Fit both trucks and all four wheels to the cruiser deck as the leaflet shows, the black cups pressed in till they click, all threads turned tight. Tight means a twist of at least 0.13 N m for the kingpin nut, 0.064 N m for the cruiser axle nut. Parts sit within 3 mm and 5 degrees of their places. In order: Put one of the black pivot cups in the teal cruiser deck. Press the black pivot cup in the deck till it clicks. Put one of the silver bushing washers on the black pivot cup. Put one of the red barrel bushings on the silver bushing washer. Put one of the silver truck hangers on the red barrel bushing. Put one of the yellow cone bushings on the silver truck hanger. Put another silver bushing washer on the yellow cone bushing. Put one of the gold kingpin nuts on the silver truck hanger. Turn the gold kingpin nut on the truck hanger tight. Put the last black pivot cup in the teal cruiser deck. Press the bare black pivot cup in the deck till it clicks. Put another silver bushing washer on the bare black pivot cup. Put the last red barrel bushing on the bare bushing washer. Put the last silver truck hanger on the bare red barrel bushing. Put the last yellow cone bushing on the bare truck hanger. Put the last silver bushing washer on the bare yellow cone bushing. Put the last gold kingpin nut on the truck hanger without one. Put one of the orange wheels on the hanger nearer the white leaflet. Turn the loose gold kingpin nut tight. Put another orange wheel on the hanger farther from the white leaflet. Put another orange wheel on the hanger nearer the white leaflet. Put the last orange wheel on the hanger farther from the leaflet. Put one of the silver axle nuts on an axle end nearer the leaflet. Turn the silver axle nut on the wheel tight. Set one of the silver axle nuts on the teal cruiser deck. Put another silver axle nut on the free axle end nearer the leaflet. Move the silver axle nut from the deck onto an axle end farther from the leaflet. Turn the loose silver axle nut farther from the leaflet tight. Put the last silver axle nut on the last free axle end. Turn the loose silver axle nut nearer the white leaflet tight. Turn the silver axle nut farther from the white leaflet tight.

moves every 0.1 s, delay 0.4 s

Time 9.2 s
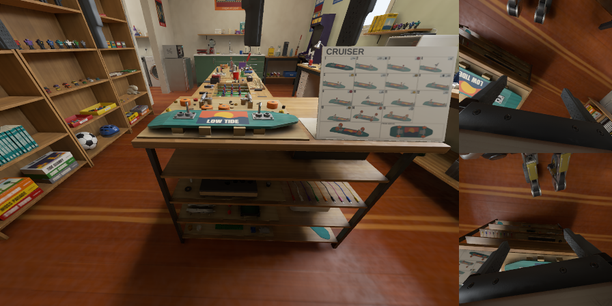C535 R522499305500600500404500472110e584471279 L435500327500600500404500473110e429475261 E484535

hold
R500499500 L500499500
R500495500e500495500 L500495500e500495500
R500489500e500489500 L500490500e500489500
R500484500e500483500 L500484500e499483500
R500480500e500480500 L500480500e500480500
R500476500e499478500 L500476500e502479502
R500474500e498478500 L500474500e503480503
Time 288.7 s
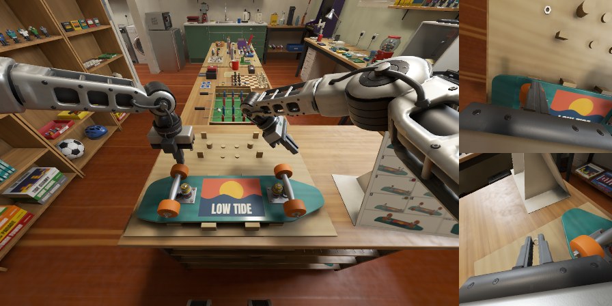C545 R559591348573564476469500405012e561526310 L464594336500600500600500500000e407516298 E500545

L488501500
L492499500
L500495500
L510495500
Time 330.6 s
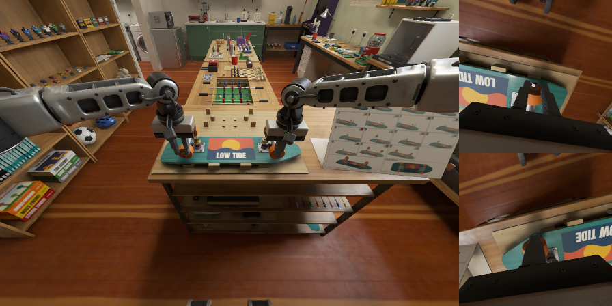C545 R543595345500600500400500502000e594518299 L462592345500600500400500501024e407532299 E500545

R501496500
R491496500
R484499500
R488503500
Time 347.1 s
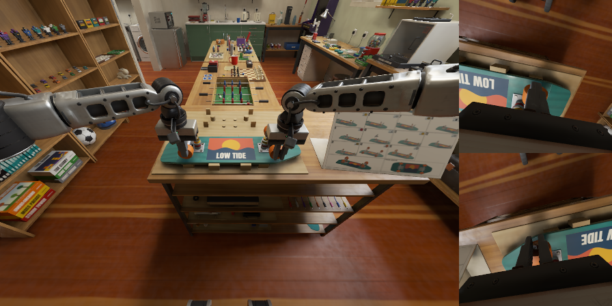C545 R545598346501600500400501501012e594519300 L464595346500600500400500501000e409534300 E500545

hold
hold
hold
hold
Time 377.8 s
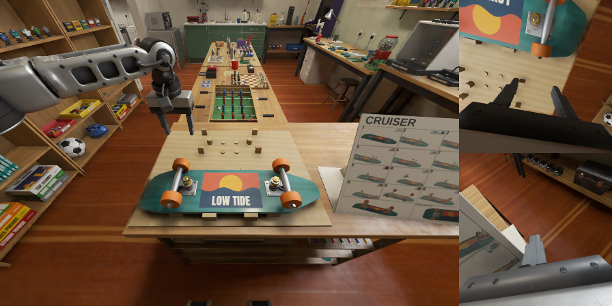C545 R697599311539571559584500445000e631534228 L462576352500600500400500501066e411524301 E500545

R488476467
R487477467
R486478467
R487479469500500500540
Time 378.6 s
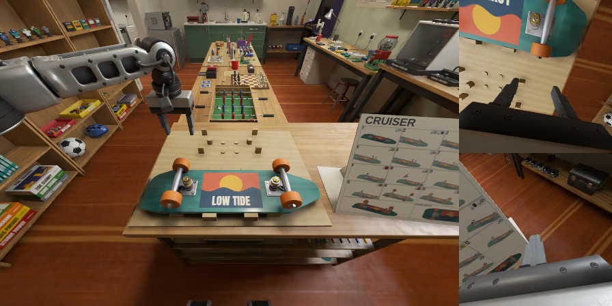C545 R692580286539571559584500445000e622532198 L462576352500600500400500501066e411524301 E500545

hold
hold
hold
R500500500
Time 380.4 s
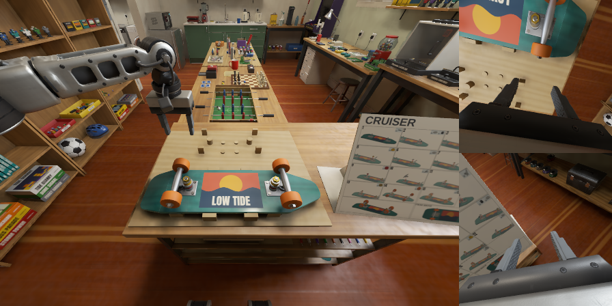C545 R691578282539571559584500445060e621531197 L462576352500600500400500501066e411524301 E500545

done
